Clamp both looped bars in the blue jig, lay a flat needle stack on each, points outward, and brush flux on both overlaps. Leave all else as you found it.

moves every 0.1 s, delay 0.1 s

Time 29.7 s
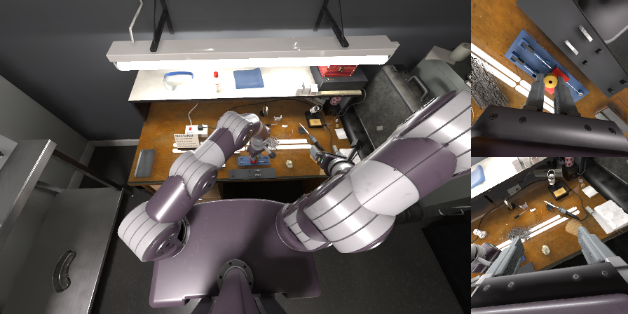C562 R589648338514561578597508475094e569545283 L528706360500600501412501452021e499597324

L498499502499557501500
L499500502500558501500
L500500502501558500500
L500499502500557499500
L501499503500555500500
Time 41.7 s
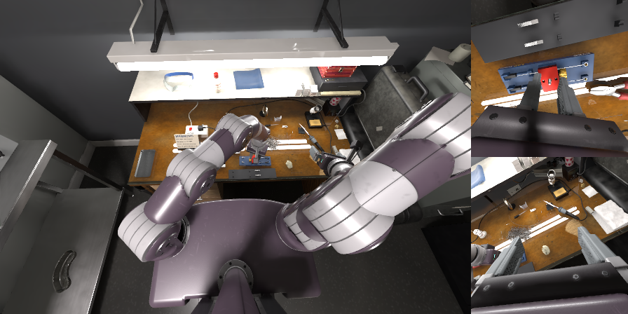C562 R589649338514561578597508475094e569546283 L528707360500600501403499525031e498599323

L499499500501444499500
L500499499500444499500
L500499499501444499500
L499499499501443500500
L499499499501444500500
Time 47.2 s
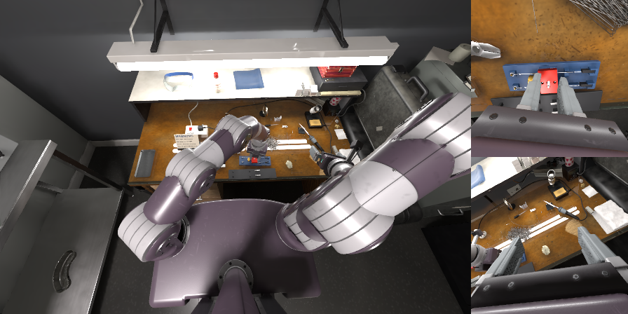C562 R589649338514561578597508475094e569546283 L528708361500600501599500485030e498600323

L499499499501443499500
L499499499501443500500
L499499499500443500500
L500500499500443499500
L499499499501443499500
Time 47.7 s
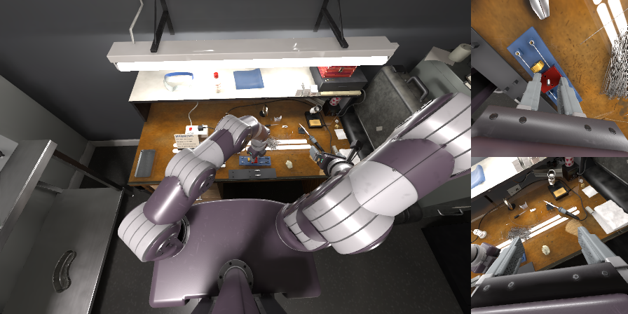C562 R589649338514561578597508475094e569546283 L528707361500600501564499576030e498600323

L499499499501443500500
L499499499501443500500
L499499499501443499500
L500499499501444499500
L500499499500443499500
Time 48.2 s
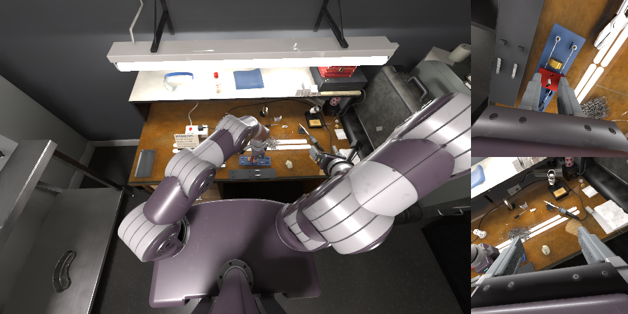C562 R589649338514561578597508475094e569546283 L528707360500600502467498594030e498600323

L499499499500443499500
L499499500501443499500
L499499500501443500500
L499499499500444500500
L499499499500444499500
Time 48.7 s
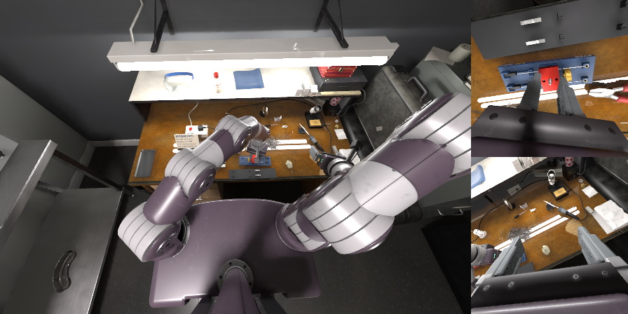C562 R589649338514561578597508475094e569546283 L528707361500600501402499521030e498600323

L500499500501443499500
L499499499501444499500
L499499499501443499500
L499499499501443500500
L500499499501443500500
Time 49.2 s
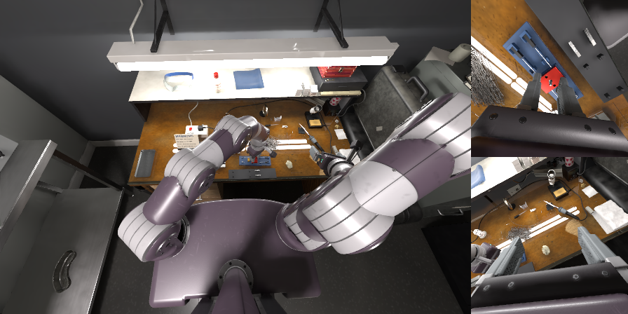C562 R589649338514561578597508475094e569546283 L528707361500600501431501427030e497600323

L499499499501447499500
L499499499500466499500
L499500499500487500500
hold
L499499499500500500470
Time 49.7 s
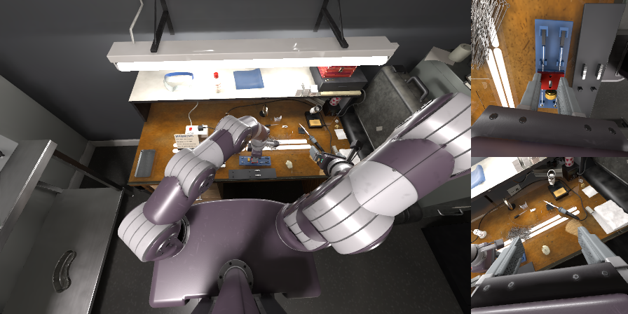C562 R589649338514561578597508475094e569546283 L528708361500600501486501401030e497600323

hold
hold
hold
L500499501501504500500
L500499501500523500500
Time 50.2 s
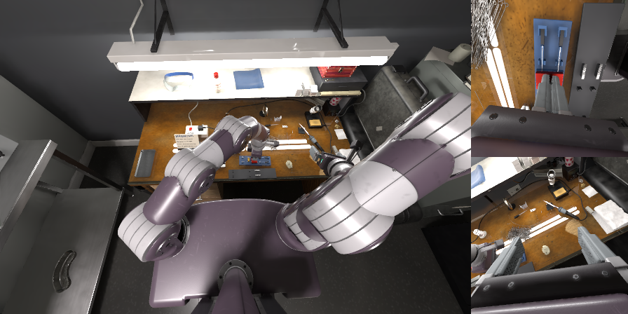C562 R589649338514561578597508475094e569546283 L528708360500600501486501401004e497600323

L500499500500544500500
L500499501500555500500
L500499501500558500500
L500499501499558500500
L500499501499558500500
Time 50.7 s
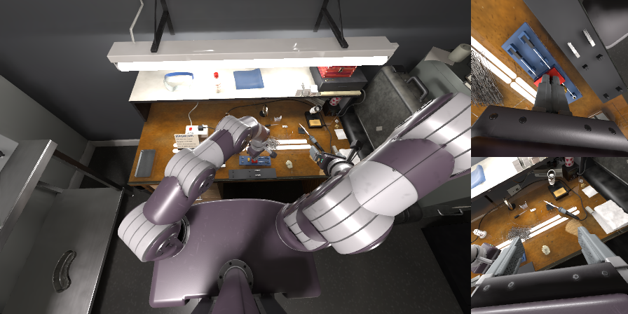C562 R589649338514561578597508475094e569546283 L528708360500600502418501443005e498600323

L500499501499557500500
L500499501500558500500
L500499501500558501500
L500499500500558501500
L500499500500558501500
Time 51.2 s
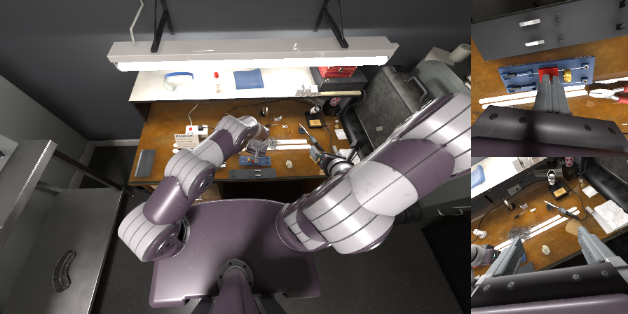C562 R590649338514561578597508475094e569546283 L528708361500600501409500541005e497600323

L500500500500558500500
L500500499500558501500
L499500499500557501500
L499500499500557501500
L499500500500557500500
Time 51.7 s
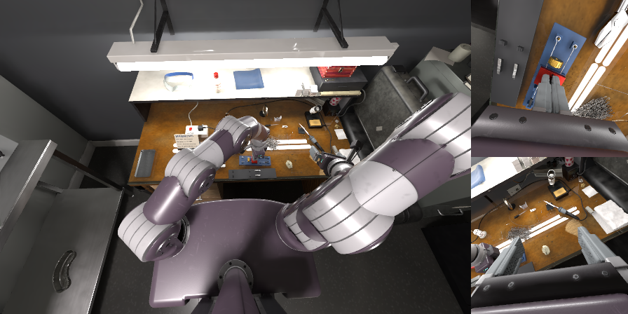C562 R589649338514561578597508475094e569546283 L528708360500600501489499599005e497600323

L499500500500557500500
L499500501500557500500
L499500501500557500500
L499500501500557500500
L500500501500557500500
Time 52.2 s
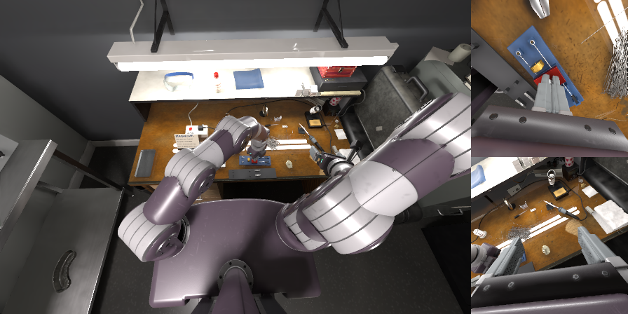C562 R589649338514561578597508475094e569546283 L528708360500600501580499560005e498600323

L500500501500557501500
L500500501500557501500
L500500501500553500500
L501500500500534500500
L500500500500513500500
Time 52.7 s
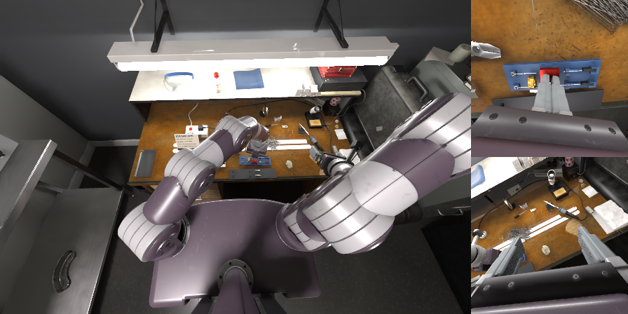C562 R590649338514561578597508475094e569546283 L528708361501600501595500468005e498600323

hold
hold
L500499500500500500526
L500498500500496500500
L500498499501477500500
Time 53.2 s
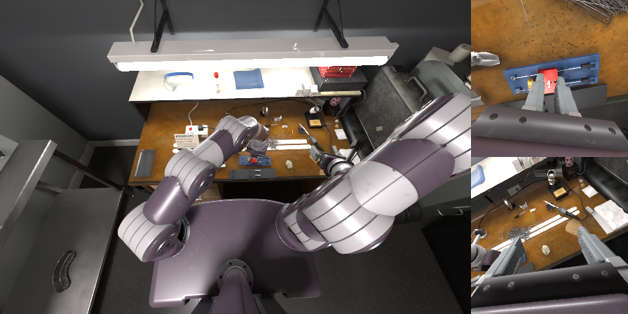C562 R589649338514561578597508475094e569546283 L528708361500600501593500463030e497600323

L499498499501457500500
L499499499501447500500
L499499499500449500500
L499499499500467500500
L499499499500487500500
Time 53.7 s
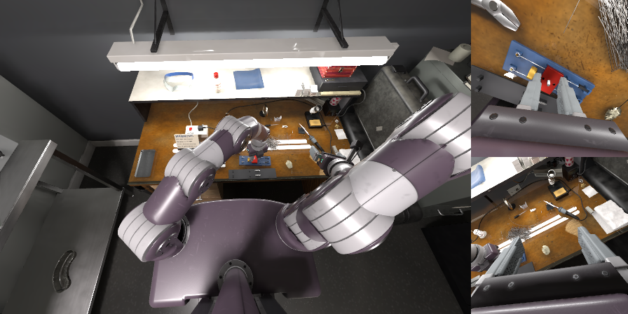C562 R589649338514561578597508475094e569546283 L528707361500600501593500537030e497600323

hold
L500499499501500500470
hold
hold
hold
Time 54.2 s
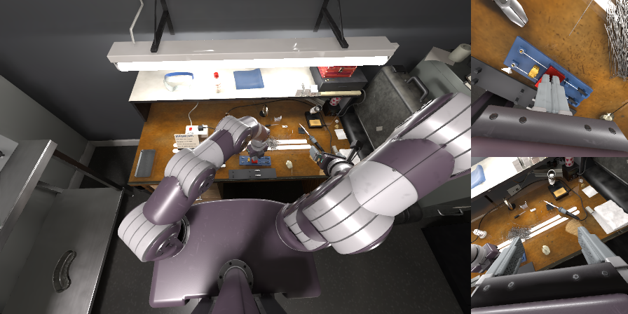C562 R589649338514561578597508475094e569546283 L528708360500600502591500541004e498600322

L500499500500502499500
L500499500500509499500
L500500500500516500500
L500500500500520500500
L500500500500521500500
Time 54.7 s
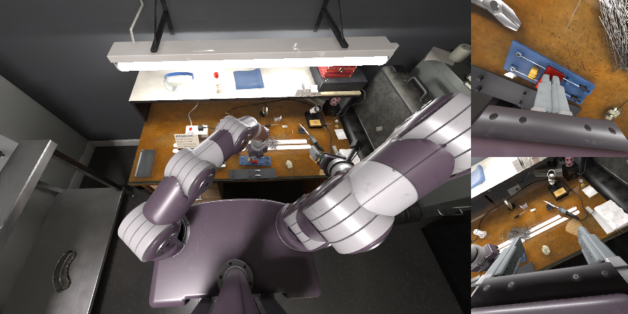C562 R589649338514561578597508475094e569546283 L528708361500600502596499527005e498600323

L500500500500521500500
L500501500500521500500
L500501500500521500500
L500501500500520500500
L500501500500513500500
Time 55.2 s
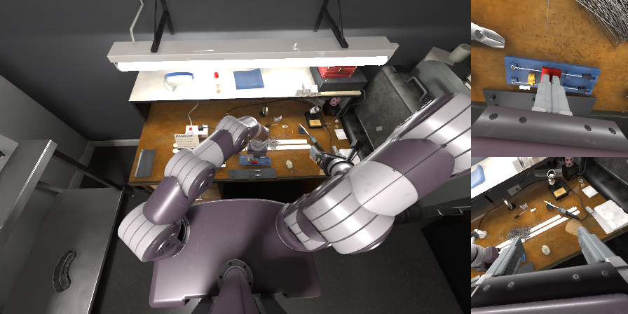C562 R590649338514561578597508475094e569546283 L528708361500600502600500491005e498600323

hold
hold
L500500499500501500526
L500499499500497500500
L500498500500480500500
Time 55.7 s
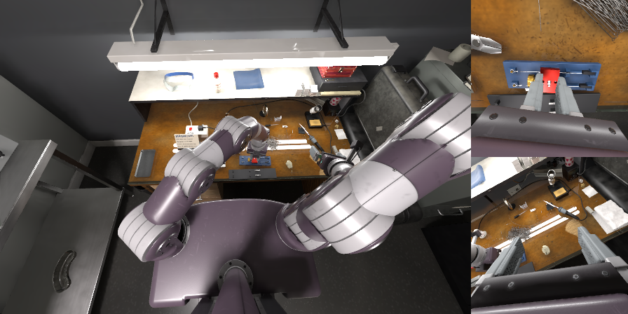C562 R589649338514561578597508475094e569546283 L528708360500600501599500483031e497600323

L499498500501462500500
L498499499501453500500
L499499499501451499500
L500499499501451499500
L499499499500450500500
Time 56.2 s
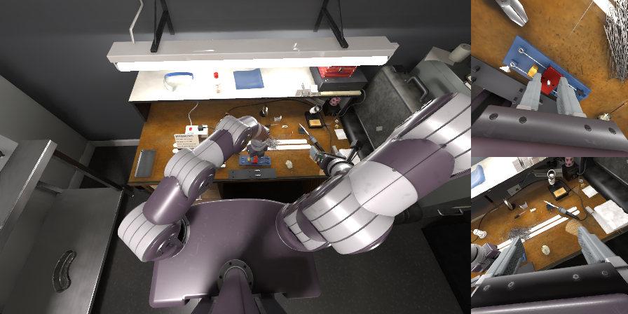C562 R589649338514561578597508475094e569546283 L528707361501600502586499552030e497600322

L499499498500450500500
L499499499501451499500
L499499499501451499500
L499499499500454500500
L499499499500471500500
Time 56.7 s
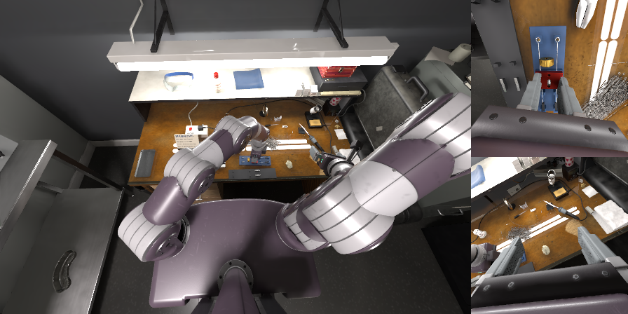C562 R589649338514561578597508475094e569546283 L528707361500600502513498599031e497600322

L500499499500488500500
hold
L499499499500500500470
hold
hold
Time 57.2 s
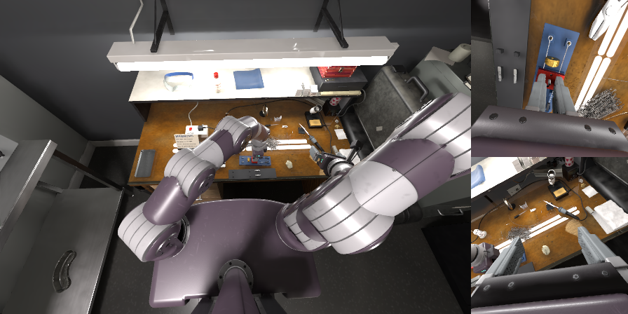C562 R589649338514561578597508475094e569546283 L528707360500600501495499600004e497600322

hold
L499499500500504500500
L499499500500523500500
L499500500500543500500
L499500500500553500500
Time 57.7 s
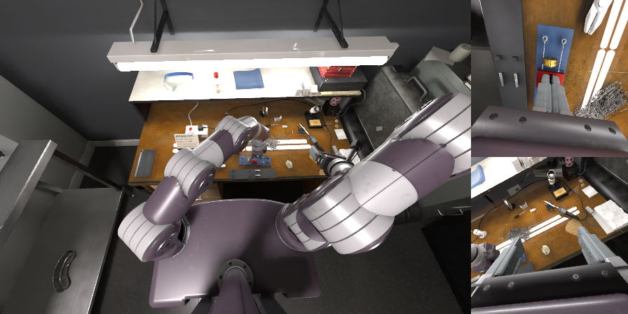C562 R589649338514561578597508475094e569546283 L528707360500600501516499599005e497600323

L500500500500555500500
L500500500500556500500
L500500500500556500500
L500500501500556500500
L500500501499556501500
